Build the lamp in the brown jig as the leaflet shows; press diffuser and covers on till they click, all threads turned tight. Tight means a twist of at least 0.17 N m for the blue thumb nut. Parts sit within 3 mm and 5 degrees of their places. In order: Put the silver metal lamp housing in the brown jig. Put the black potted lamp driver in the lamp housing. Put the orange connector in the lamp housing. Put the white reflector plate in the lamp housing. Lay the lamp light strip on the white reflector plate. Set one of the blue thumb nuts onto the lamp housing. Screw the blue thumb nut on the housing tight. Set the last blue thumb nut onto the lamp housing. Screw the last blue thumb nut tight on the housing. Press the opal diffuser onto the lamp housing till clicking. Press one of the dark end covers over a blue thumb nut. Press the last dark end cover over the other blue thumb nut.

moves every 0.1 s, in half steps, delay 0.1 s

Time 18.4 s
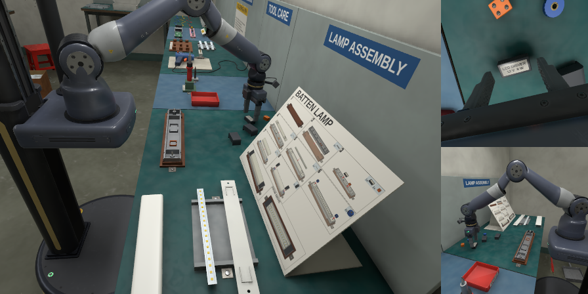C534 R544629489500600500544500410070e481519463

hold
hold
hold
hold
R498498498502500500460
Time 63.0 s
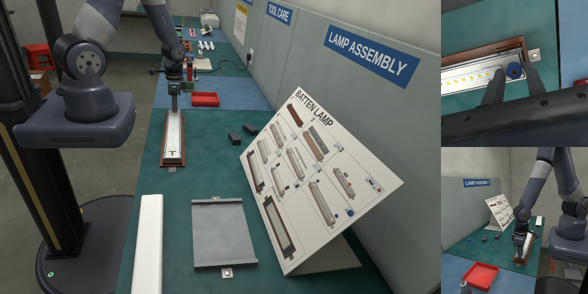C534 R463623485500600500479500598029e443484466

hold
hold
hold
R500498498502550500500
R500498498502598500500
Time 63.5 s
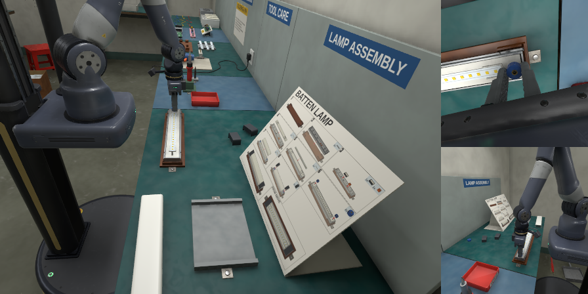C534 R463623485500600500476500597023e443484466

R500498498500614500500
R500498498500618500500
R500498498502620500500
R500498498502618500500
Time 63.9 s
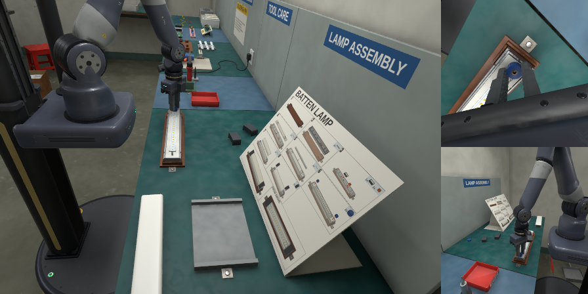C534 R463623485500600500554500584023e443484466

R500498500500618500500
R500498500500618500500
R498498498502618500500
R500498498502618500500
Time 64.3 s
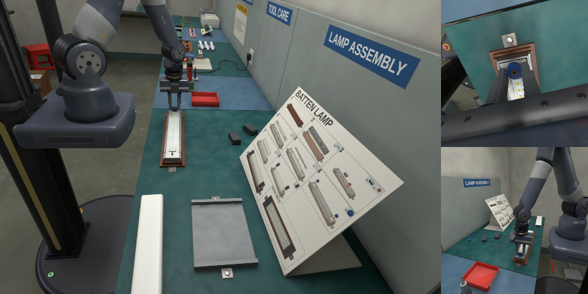C534 R463623485500600500599500511023e443484466

R500498498500620500500
R500498498500618500500
R500498498500620500500
R500498498500616500500
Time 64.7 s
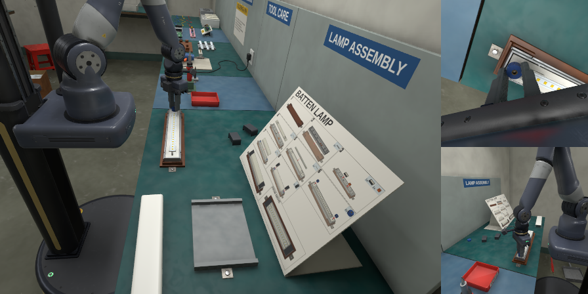C534 R463623485500600500571500429023e443484466

R500498498500618500500
R500498498500620500500
R500498498500620500500
R498498498500620500500
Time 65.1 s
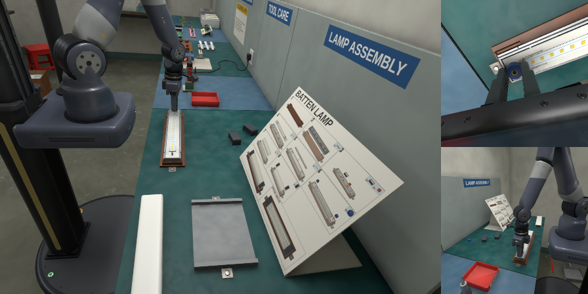C534 R463623485500600500491500400023e444484466

R498498498500618500500
R500498498500618500500
R500498498500618500500
R500498498500620500500
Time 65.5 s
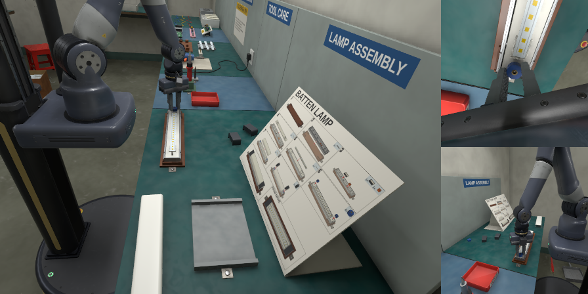C534 R463623485500600500417500445023e443484466

R500498498500620500500
R500498498500614500500
R500498498500584498500
R500498498500554498510
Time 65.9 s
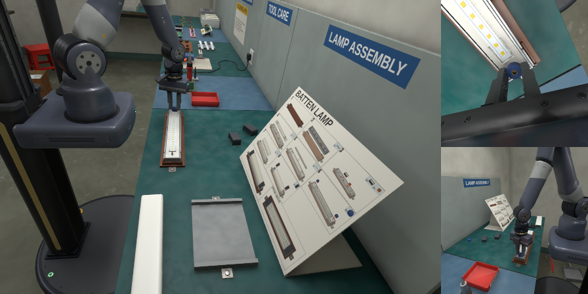C534 R463624485500600500404500529023e444485466

R500498498500526500509
hold
hold
R500498498500492500500
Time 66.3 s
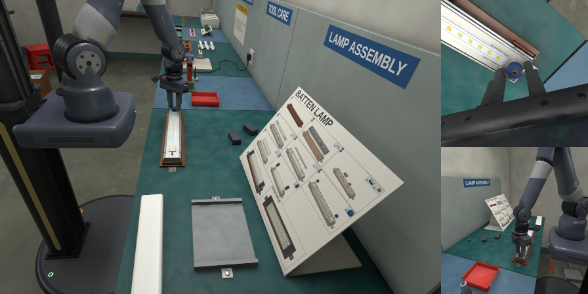C534 R463623485500600500415500552032e443484466

R500498498500450500500
R500500498500406500500
R498500498500384500500
R498498498500382500500
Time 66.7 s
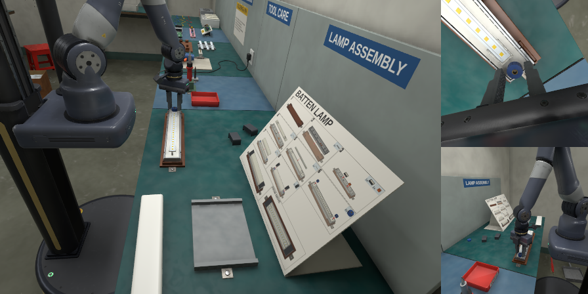C534 R463623485500600500402500518032e443484466

R500498498500382500500
R500500498500382500500
R500500498500380500500
R500500498500378500500
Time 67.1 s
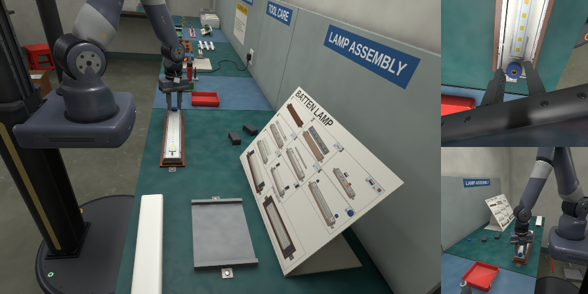C534 R463623485500600500423500436032e443484466

R500498498500382500500
R500498498500382500500
R500498498500384500500
R500500498500382500500
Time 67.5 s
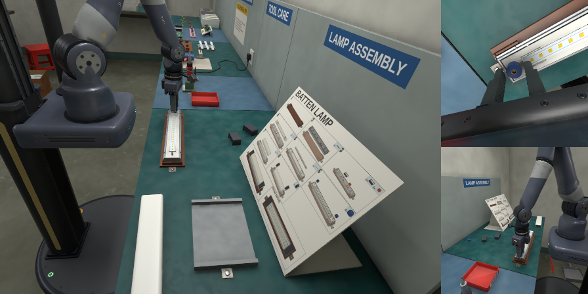C534 R463623485500600500503500400032e443484466

R500500498500382500500
R500500498500382500500
R500498500500382500500
R500498500500382498500
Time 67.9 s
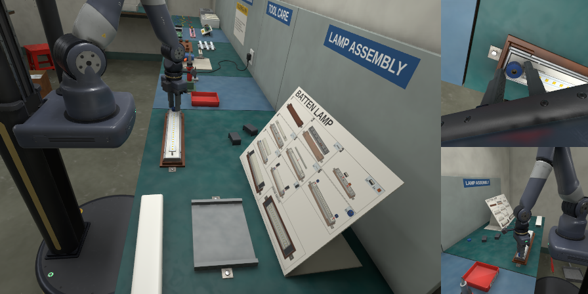C534 R463623485500600500580500440032e443484466

R500500498500382498500
R500500498498380500500
R500498498498380500500
R500498498500386500500
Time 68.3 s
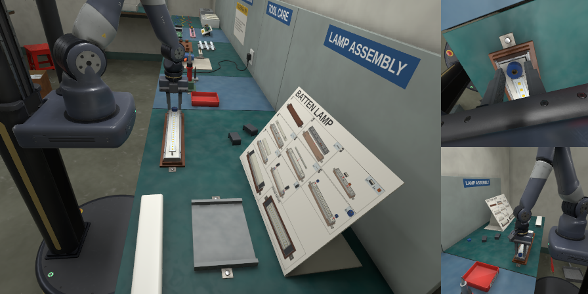C534 R463623485500600500597500524032e443484466

R500500498500404500500
R500500498500428500468
R500498498500460500500
hold
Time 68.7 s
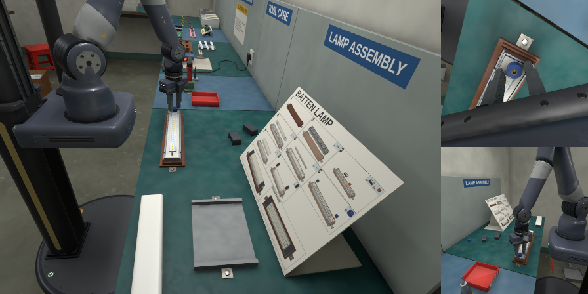C534 R463623485500600500557500582032e443484466

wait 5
R500500498
hold
hold
R500500498502548500500
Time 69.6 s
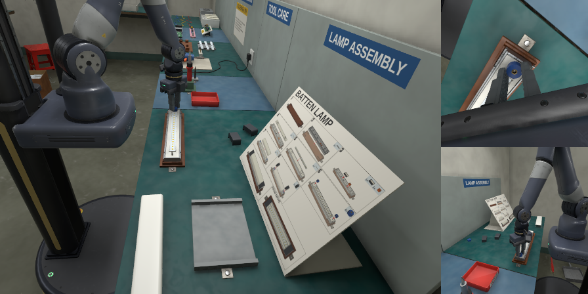C534 R463623485500600500552500585023e443484466

R500500498502598500500
R500500498500618500500
R500500498500616500500
R500500498500620500500
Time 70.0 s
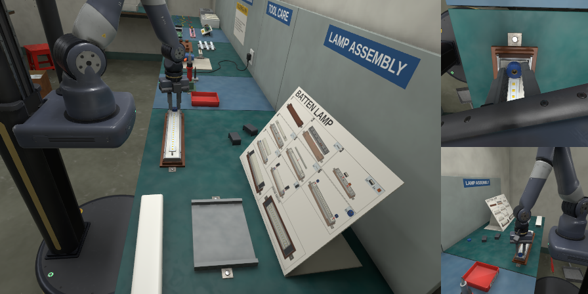C534 R463623485500600500594500533023e443484466

R500500498502620500500
R500500498502620500500
R500500498500618500500
R500500498500618500500
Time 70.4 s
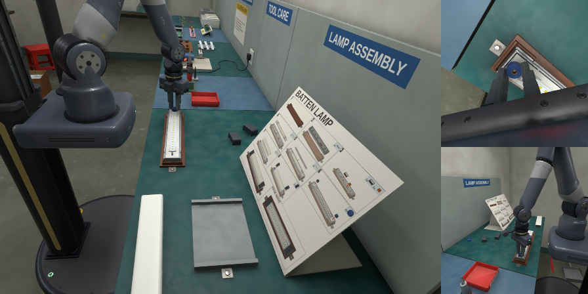C534 R463623485500600500585500447023e443484466

R500500498500618500500
R500500498500616500500
R500500498500620500500
R500500498500618500500
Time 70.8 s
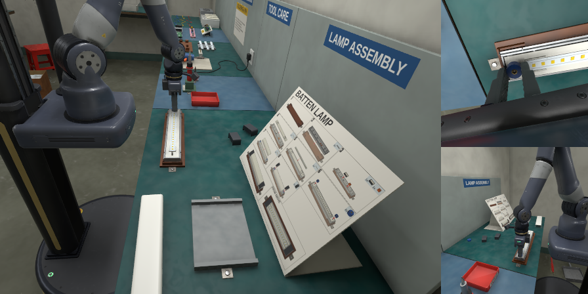C534 R463623485500600500512500401023e443484466

R500500498500618500500
R500498498502620500500
R499498496502620500500
R500498498502618500500
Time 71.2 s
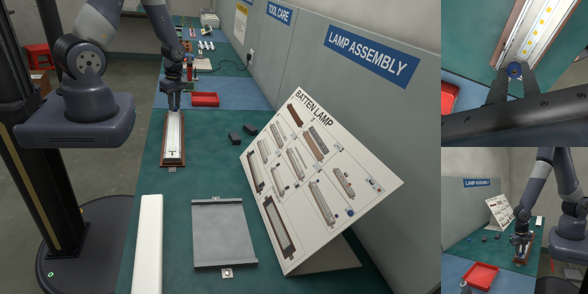C534 R463623485500600500430500429023e443484466

R500498498500618500500
R500498498500616500500
R500498498500616500500
R500498498502596500500
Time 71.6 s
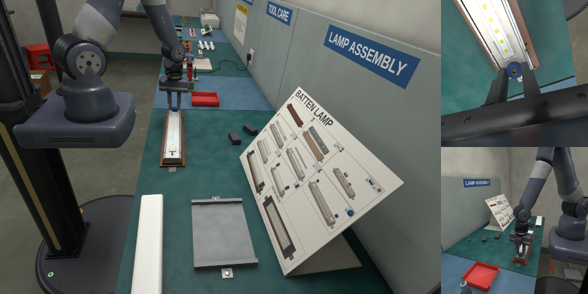C534 R463623485500600500400500509023e443484466

R500498498500574498510
R500498498500540500509
R500498498500512500500
hold
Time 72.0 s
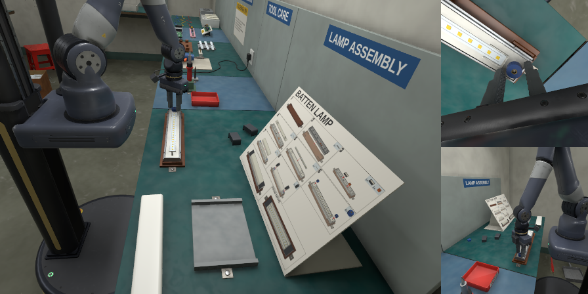C534 R463623485500600500414500552032e443484466

R500500498500492500500
R500500498500450500500
R500500498500406500500
R500498498500386500500
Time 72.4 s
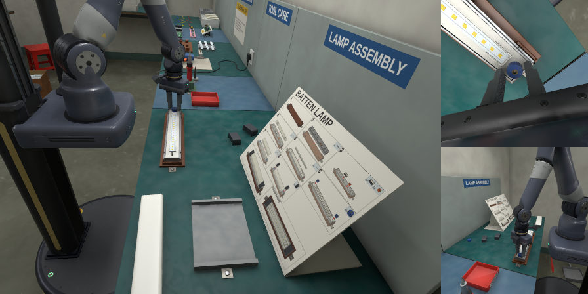C534 R463623485500600500404500528032e443484466

R500498498500384500500
R500500498500380500500
R500500498500382500500
R500500498500382500500
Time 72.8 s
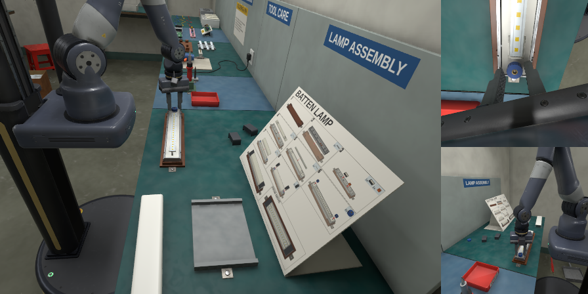C534 R463623485500600500417500444032e443484466

R500498498500380500500
R500498498500382500500
R500498498500384500500
R500500500500382500500
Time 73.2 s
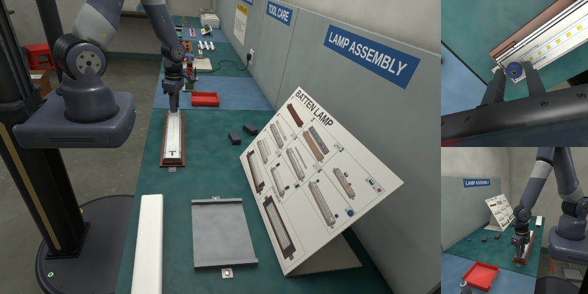C534 R463623485500600500491500400032e443484466

R498500500500380500500
R498500498500382500500
R500498498500382500500
R502498498500382498500
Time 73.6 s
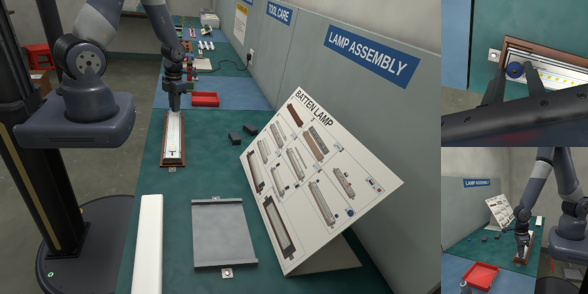C534 R463623485500600500572500431032e443484466

R500500498500380498500
R498500498498382500500
R500498498498380500500
R500498498500384500500
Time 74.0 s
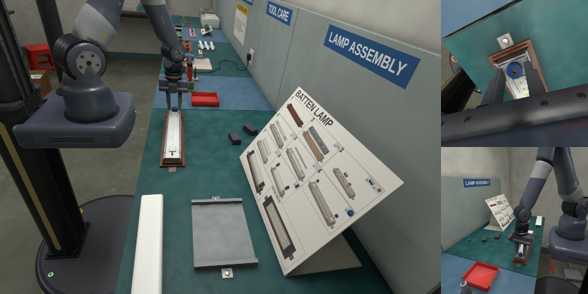C534 R463623485500600500599500514032e443484466

R500500498500384500500
R500500498500380500500
R500498498500380500500
R500498498500382500500
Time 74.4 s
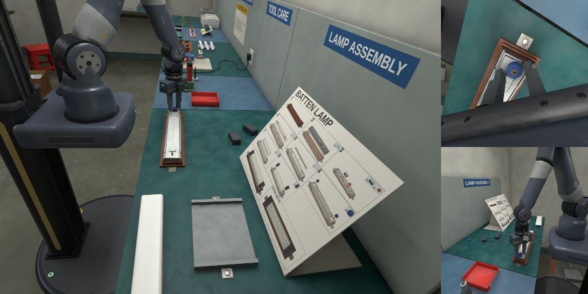C534 R463623485500600500553500585032e443484466

R500500498500386500500
R500500498500416500500
R500498498500448500468
R500498498500476500500
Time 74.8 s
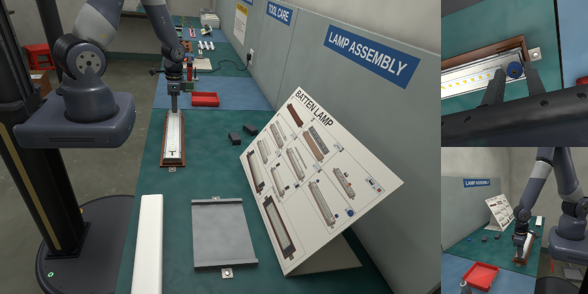C534 R463623485500600500483500599031e444484466

hold
R500500498
R500500498500500500500
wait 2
R500500498502550500500
R500500498502600500500
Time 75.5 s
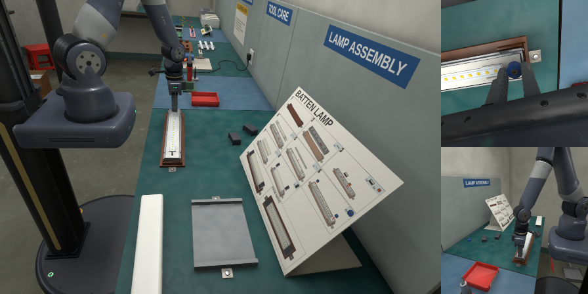C534 R463623485500600500476500597023e443484466

R500500498500614500500
R500500498500620500500
R500500498500618500500
R500500498502620500500
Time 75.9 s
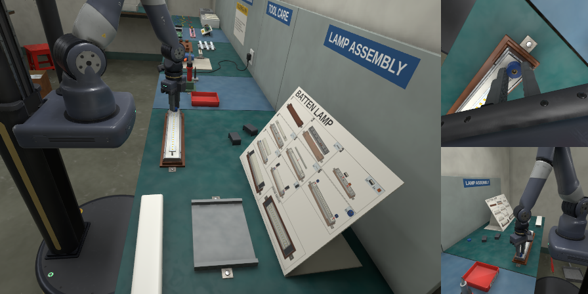C534 R463623485500600500553500585023e443484466

R500500498502618500500
R500500498502618500500
R500500498500620500500
R500500498500618500500
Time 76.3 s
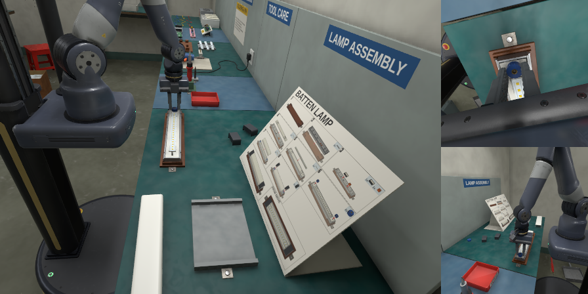C534 R463623485500600500599500511023e443484466

R500500498500618500500
R500500498502620500500
R500500498502616500500
R500498498500620500500
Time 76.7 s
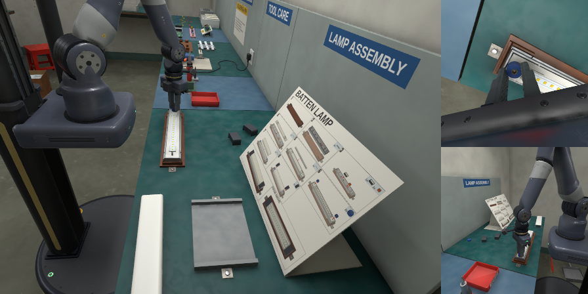C534 R463623485500600500572500430023e443484466

R500498498500620500500
R500498498500618500500
R500498498500616500500
R500498498502616500500
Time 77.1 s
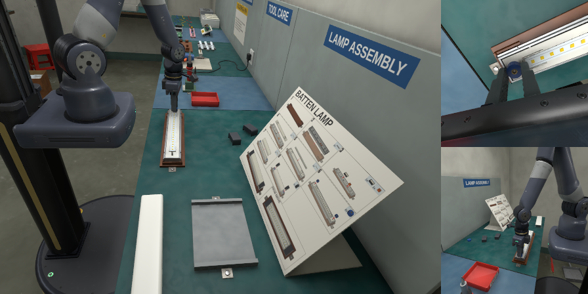C534 R463623485500600500489500401023e443484466

R500498498502618500500
R500498498502618500500
R500498498502618500500
R500498498502618500500
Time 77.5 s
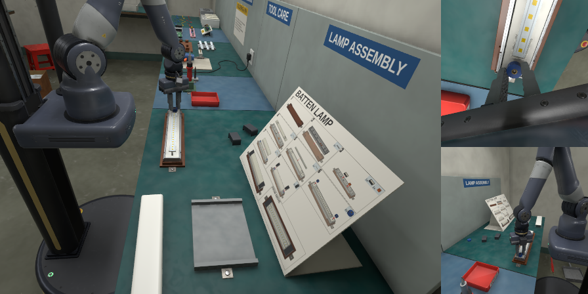C534 R463623485500600500416500445023e443484466

R500498498500618500500
R500498498500612500500
R500498498500584500500
R500498498500554498510
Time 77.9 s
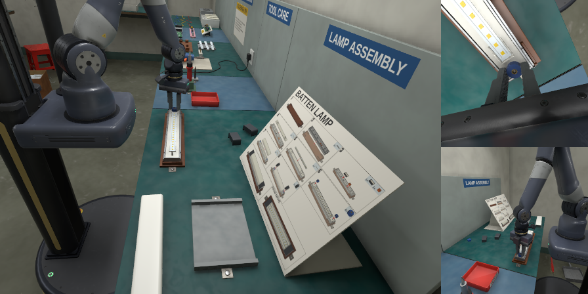C534 R463623485500600500404500529023e444484466

R500498498500526498500
hold
hold
R500500498500490500500
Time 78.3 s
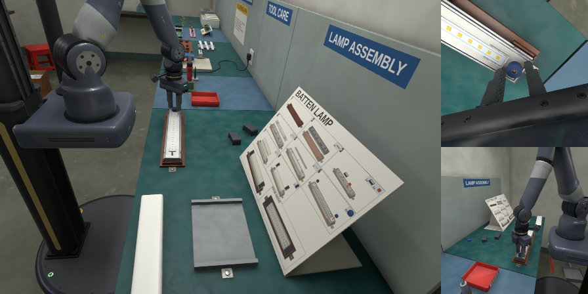C534 R463623485500600500415501552033e443484466

R500500498500450500500
R500500498500406500500
R500498498500386500500
R500498498500380500500
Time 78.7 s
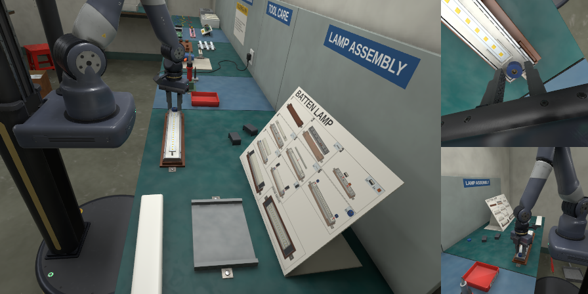C534 R463623485500600500402500519033e443484466

R500498498500380500500
R500500498500380500500
R500500498498382500500
R500500498498380500500
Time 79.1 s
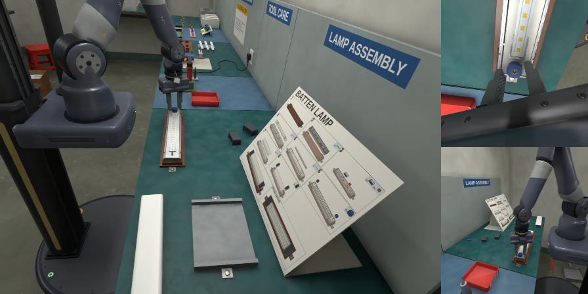C534 R463623485500600500424500435033e443484466

R500498498500382500500
R500498498500382500500
R500500498500382500500
R500500500500382500500
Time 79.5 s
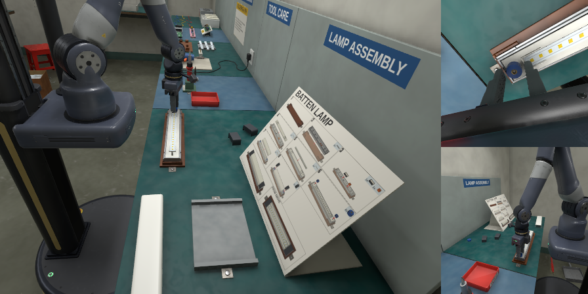C534 R463623485500600500503500400033e443484466

R500498498500382500500
R498498498500380500500
R498500498500380500500
R500500498500380500500
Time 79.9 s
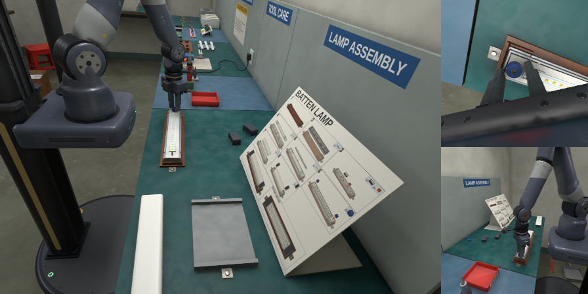C534 R463623485500600500579500439033e443484465

R500500498500382498500
R500498498500380498500
R500498498498380500500
R500498498498382500500
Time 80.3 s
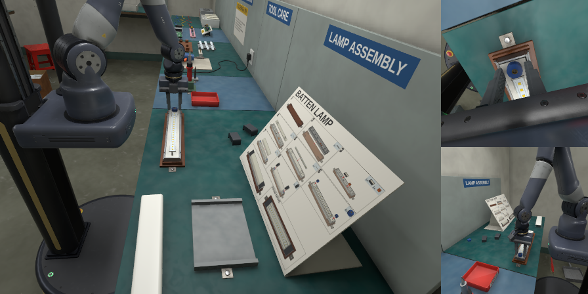C534 R463623485500600500597500524033e443484466

R500500498500384500500
R500500498500382500500
R500500498500380500500
R500498500500386500500
